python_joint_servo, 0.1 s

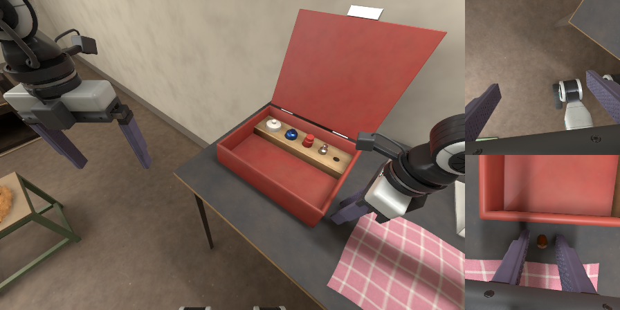R joints 56 74 -58 136 81 -87 15, 343 -262 29, 12 11 -99, 68 -73 0, 38. L joints 119 56 -104 114 -72 93 -124, 400 251 149, 0 0 -100, 0 -100 0, 128. Torso joints 278. Head 0 48. Camera 149 0 445, 67 0 -74, 0 -100 0
right.servo_j([0.981, 1.300, -1.004, 2.370, 1.418, -1.511, 0.267])
right.gripper.move(0.038)
left.servo_j([2.070, 0.984, -1.822, 1.992, -1.255, 1.616, -2.161])
left.gripper.move(0.128)
torso.move(0.278)
head.move(-0.002, 0.836)

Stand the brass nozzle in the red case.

right.servo_j([0.979, 1.309, -1.000, 2.368, 1.427, -1.501, 0.259])
right.gripper.move(0.013)
